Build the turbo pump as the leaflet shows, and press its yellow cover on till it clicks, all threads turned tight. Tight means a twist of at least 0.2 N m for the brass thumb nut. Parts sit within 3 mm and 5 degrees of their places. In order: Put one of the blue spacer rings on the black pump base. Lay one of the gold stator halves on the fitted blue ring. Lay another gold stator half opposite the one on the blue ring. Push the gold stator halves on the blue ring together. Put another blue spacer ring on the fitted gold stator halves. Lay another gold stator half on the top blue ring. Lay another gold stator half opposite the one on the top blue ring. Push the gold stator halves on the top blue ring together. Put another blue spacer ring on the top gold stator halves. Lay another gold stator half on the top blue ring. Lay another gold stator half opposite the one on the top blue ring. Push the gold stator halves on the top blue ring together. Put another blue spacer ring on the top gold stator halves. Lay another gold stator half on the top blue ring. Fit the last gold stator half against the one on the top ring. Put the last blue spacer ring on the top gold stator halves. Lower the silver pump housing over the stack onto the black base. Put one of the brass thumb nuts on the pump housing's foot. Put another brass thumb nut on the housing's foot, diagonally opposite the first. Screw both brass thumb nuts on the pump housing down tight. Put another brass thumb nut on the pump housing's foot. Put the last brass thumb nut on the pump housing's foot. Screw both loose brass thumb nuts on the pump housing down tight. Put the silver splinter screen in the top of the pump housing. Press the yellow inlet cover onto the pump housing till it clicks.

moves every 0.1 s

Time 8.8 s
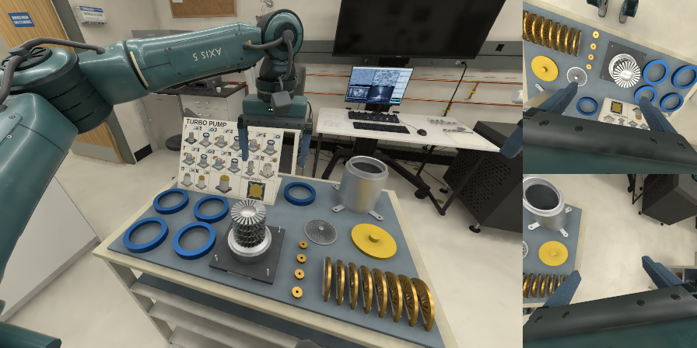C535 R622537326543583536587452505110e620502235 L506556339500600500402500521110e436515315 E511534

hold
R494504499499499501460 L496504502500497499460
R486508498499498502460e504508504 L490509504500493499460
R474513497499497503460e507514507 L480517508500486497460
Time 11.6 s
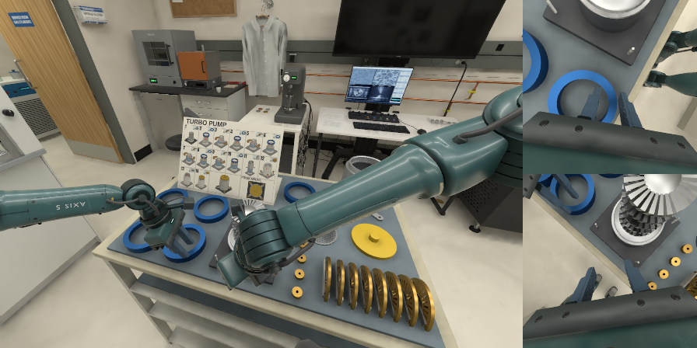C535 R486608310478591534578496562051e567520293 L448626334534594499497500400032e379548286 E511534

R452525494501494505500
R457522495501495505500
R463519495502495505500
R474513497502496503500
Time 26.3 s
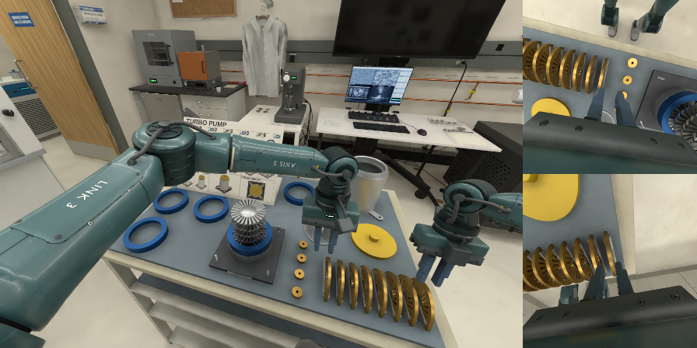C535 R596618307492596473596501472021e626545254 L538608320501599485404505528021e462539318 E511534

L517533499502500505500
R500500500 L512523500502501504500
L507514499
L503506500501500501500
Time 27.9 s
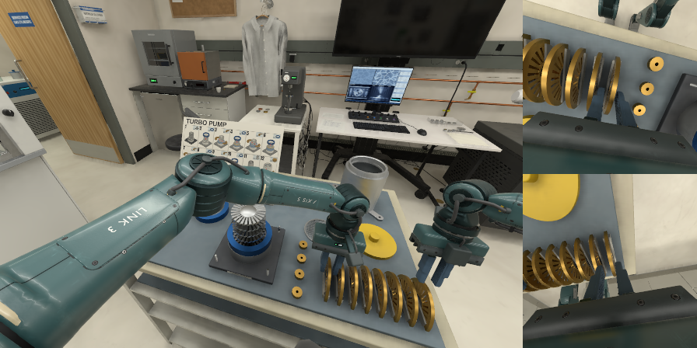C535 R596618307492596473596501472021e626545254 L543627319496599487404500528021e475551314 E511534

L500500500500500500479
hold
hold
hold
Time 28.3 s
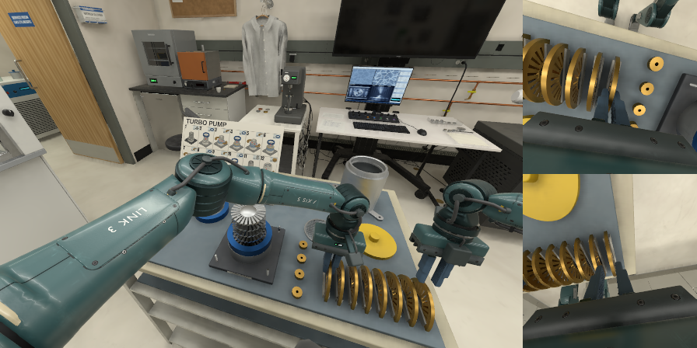C535 R596618307492596473596501472021e626545254 L543627319496599487404500528007e475551314 E511534

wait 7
L500499500
L500493500
L501485500
L500474499500499499500
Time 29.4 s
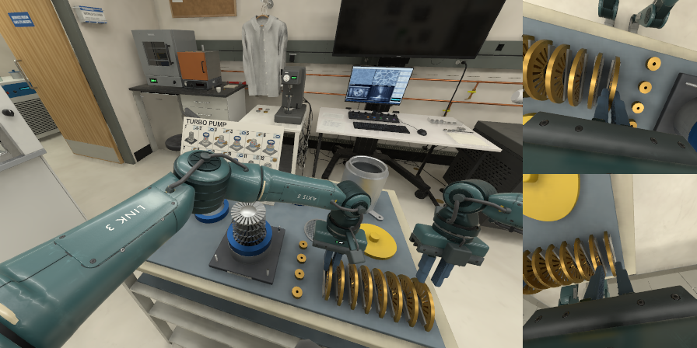C535 R596618307492596473596501472021e626545254 L543624319496599487404499528007e475549314 E511534

L498466498500497499500
L490466496500490497500
L482471492499482494500e462477511
Re500499500 L474477489497475491500
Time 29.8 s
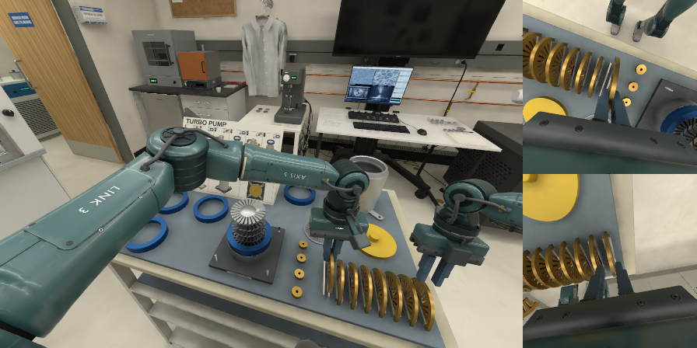C535 R596618307492596473596501472021e626545254 L539609317503599487401505513007e464539318 E511534

L470481487495470490500
L468482486494468489500
L468484486493469489500
L468484488491469490500
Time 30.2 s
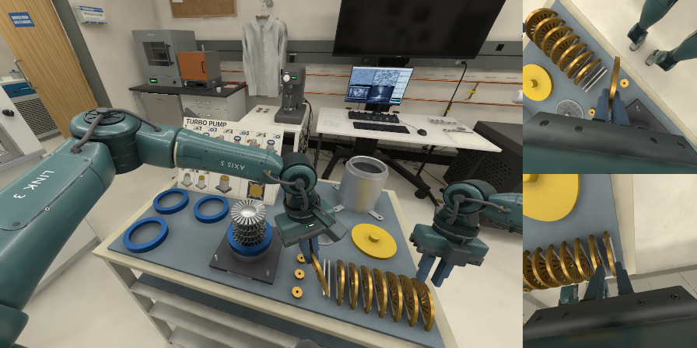C535 R596618307492596473596501472021e626545254 L525602311526596486408520467007e438534320 E511534

L467485490488469490500
L466488493487471490500
L464490496485471489500
L463492500483472490500
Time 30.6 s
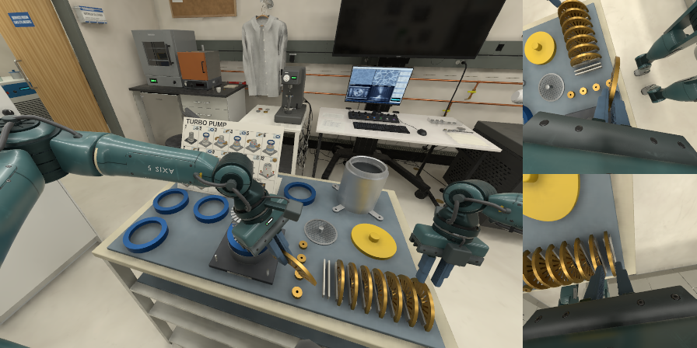C535 R596618307491596473596501472021e626545254 L510596308547587484437521426007e410536313 E511534

L462494503482473490500
L462496506481474490500
L462496508479475490500
L462497510478477490500
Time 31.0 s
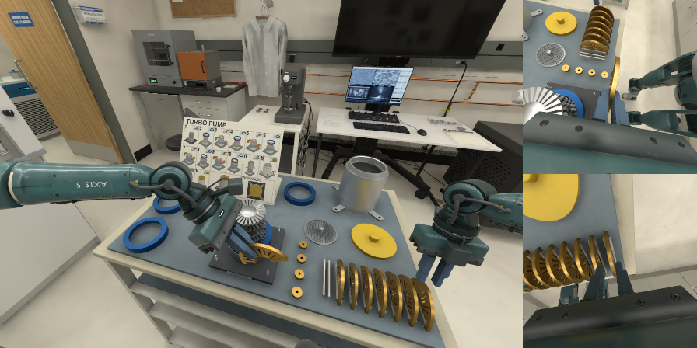C535 R596618307491596473596501472021e626545254 L494593310566573483474501403007e387543295 E511534

L463499512477478490500
L464500515476479490500
L465501517474481490500
L466502519473482490500
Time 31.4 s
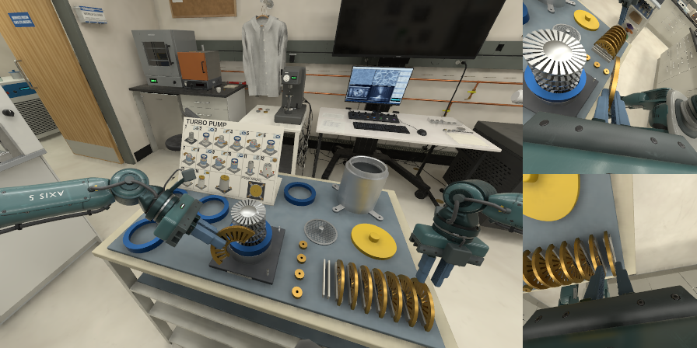C535 R596618307492596473596501472021e626545254 L478593317581555483503466406007e376547280 E511534

L468502521473484490500
L470504522472485489500
L472506523471487489500
L475509524470489490500e506506511
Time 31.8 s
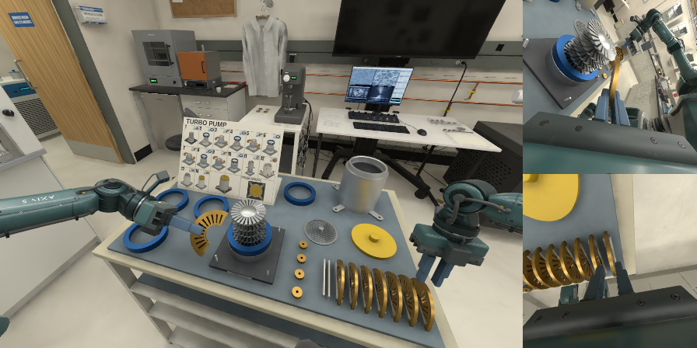C535 R596618307492596473596501472021e626545254 L464595327593534484514428432007e374549277 E511534

L480513525469490490500e510508517
L485517527469492490500e516515524
L489520526470494490500e520520526
L496522525472495491500e524523527
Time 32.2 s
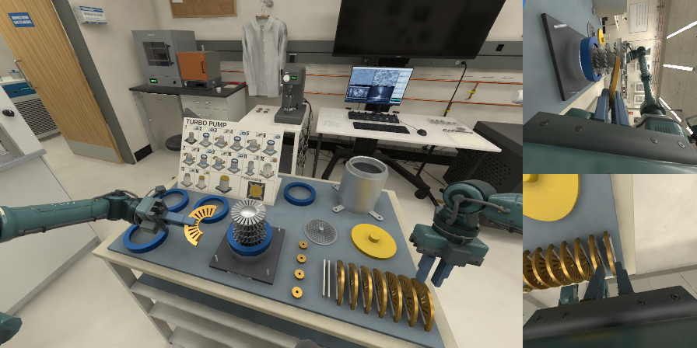C535 R596619307492596473596501472021e626545254 L456602338598512484507404474007e381556287 E511534

L503523523476497493500
L513520518485499495500
L521516513493499498500
L520511508
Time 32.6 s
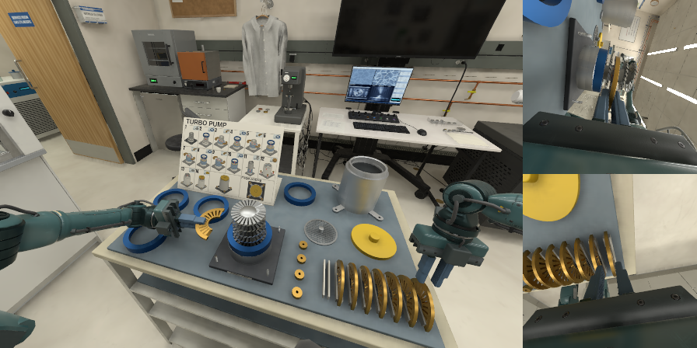C535 R596619307492596473596501472021e626545254 L461611346599500485500400500007e392565297 E511534

L514507504500500500500
L506504502
hold
L500500500
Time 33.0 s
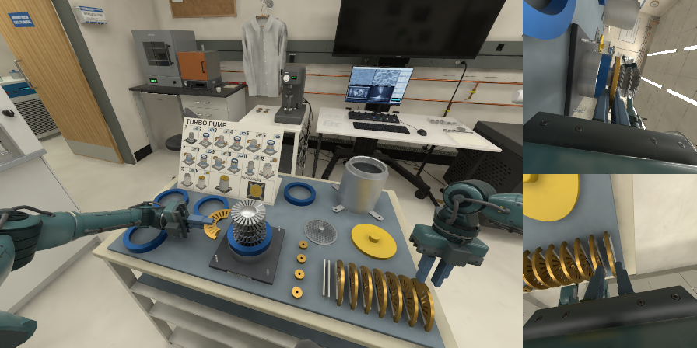C535 R596619307492596473596501472021e626545254 L465613347599500485500400500007e395567298 E511534

hold
R500501500 L501500500
R501504499 L504501499
R501508498 L507502497
R501511497 L510502496500499500500
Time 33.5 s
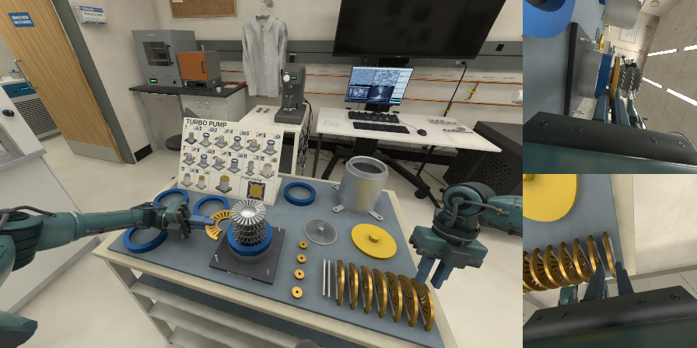C535 R596620306492596473596501472021e626545254 L467614347599500485500400500007e395568298 E511534

R501513497 L513502497
R500512497 L514502497
R499510497500500500479 L515501496500500499500
R499506498 L516500495
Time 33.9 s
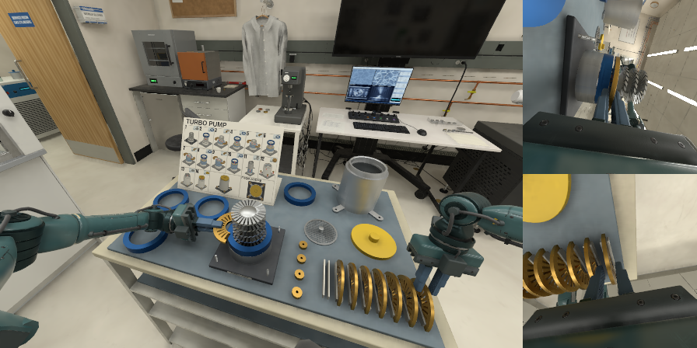C535 R596626305492596473596501472017e626547254 L473615345599499486499400500007e396568298 E511534

R500502499 L515500495
L510502497
L505503499500500500510e502497502
L505503498500500501508
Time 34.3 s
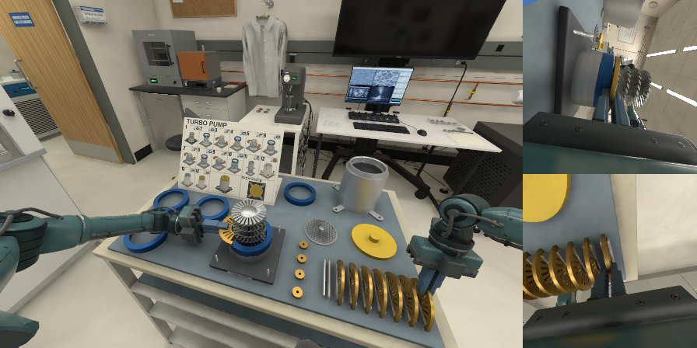C535 R596626305492596473596500472006e626548254 L476615344599499486499400500007e396568299 E511534

hold
hold
R500499501
R501494501
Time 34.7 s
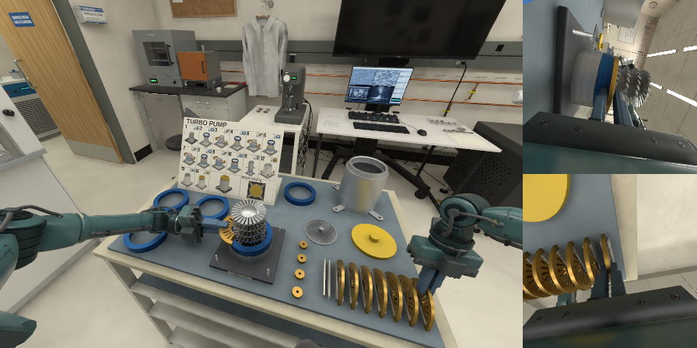C535 R596625305492596473596500472006e626547254 L476614344599499486499400500013e396567299 E511534

R501487500 L504504499
R500476500 L498504499
R500466500500500501500 L490503500
R499462500501500505500 L487500502
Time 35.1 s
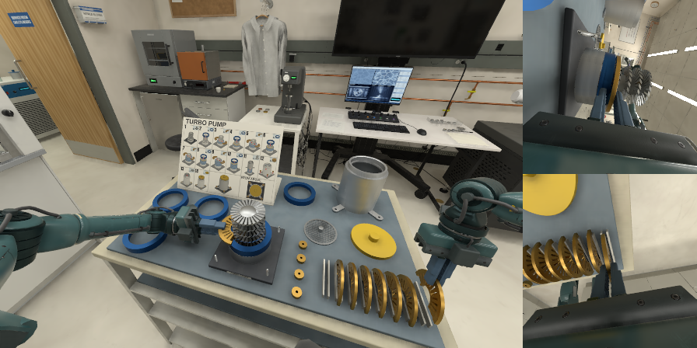C535 R596614305490596474596502472006e627544251 L473615344599500486500400500015e395568299 E511534

R496464501502500509500 L490497503
R489474503502499513500 L497491510
R481485507503499516500 L502487516
R473495511503499518500e498503503 L506491510
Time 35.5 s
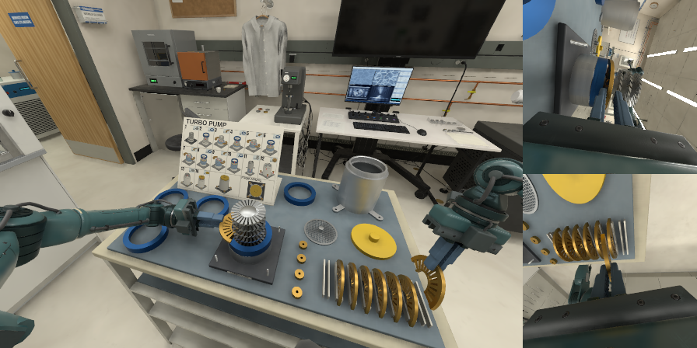C535 R590604307470593478593523473006e628543248 L473611349599500486500400500015e396567300 E511534

R468501513504499518500e498505506 L508497502
R466503514504500518500e497508507 L509499498
R466504514504500518500 L510500497
R466503514505500518500 L511500497
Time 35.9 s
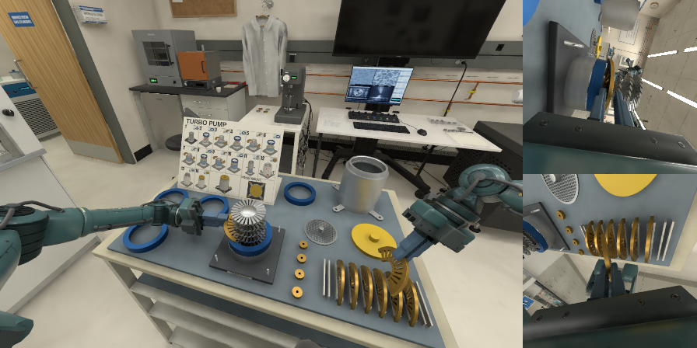C535 R575605313446582483583550476006e627546252 L477611348599500486500400500015e397566300 E511534

R466503513505500518500 L512499496
R467503513505499518500 L513498496
R469503514505500518500 L515499495
R468503513505500518500 L516498495
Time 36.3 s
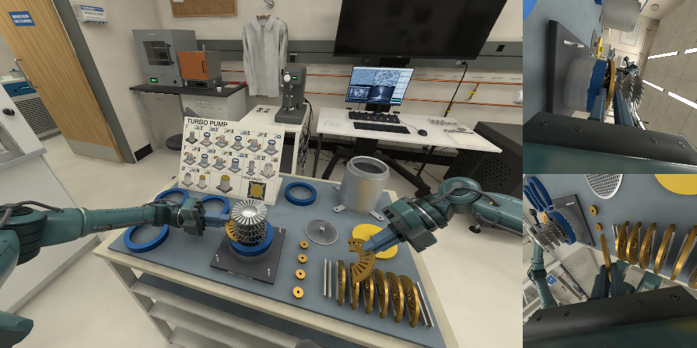C535 R560606319426566488567572481006e625553256 L478611348599501487501400500014e397566300 E511534

R469502513505500518500 L515498495
R470502513505501518500 L511498496
R470502513505501518500 L508498497
R470502513505501518500 L504498498
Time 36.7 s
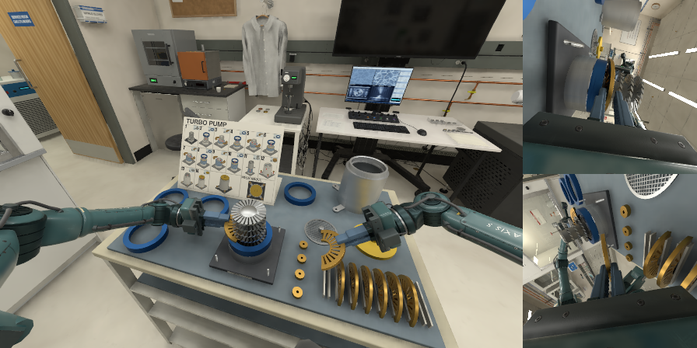C535 R545607325410544493544589487006e620563260 L477611348599501487501400500015e397566300 E511534

R470501513505501517500 L502497499
R470501513506501517500e483522510 L502497499
R469501513506501518500 L502498499499500498500
R469501513505502517500
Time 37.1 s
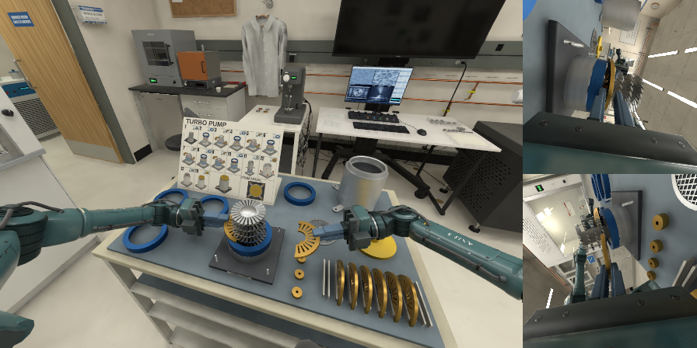C535 R531608331402519497519598494006e612573265 L477611348599500487500400500015e397566300 E511534

R470502513505502517500
R473506511504502514500
R476511509503501510500
R483513506502501505500
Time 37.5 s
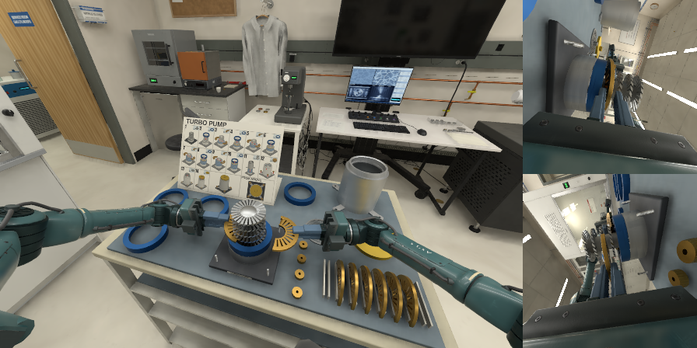C535 R520611336400500500500600500006e599585269 L477611348599500487500400500015e397567300 E511534

R490513504
R496508501500500500500
hold
R500500499
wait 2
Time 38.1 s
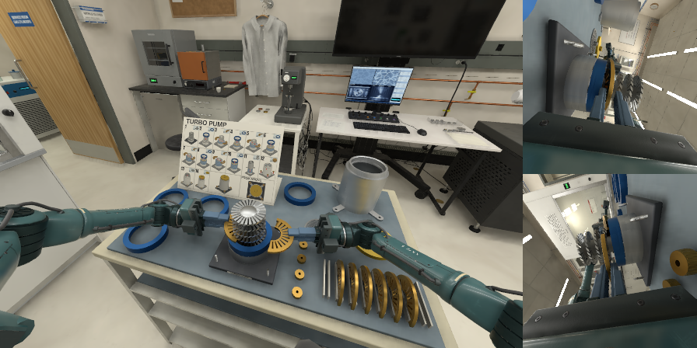C535 R518614337400500500500600500006e596587271 L477611348599500487500400500015e397567300 E511534

L502500499
L502503499
L502506499
L502509499
